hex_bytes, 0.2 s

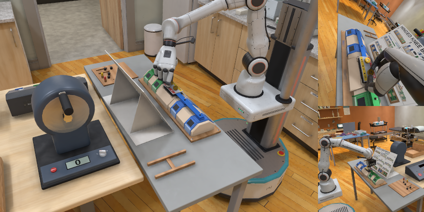R 66 734 1199, 0 100 0, -21 0 -98, 7, tips 24 45 154, 25 85 156, 9 62 91, -14 58 81, -31 58 74. Base. Camera 825, 1 59 81, 100 -2 0

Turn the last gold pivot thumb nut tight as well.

8097F48058018059BDFFF8098107F28097F17F28008117EF8058167EB800800800800800800
